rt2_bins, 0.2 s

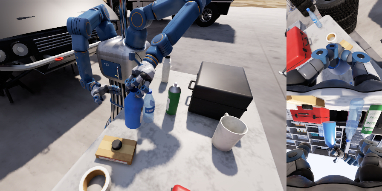R 418 195 869, 17 98 0, -98 17 0, 105, tips 0 -64 116, 15 64 117, -15 63 117. L 475 401 1025, 82 -16 -55, -35 -90 -27, 8, tips 0 18 114, 16 6 111, -18 -30 117. Camera 798 644 1302, -68 -41 -61, -51 86 0

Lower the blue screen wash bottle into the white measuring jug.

0 128 128 128 128 128 128 21 128 128 128 128 128 128 128 128 128 126 165 135 127 128 163 255 128 127 128 128 129 127 129 129 127
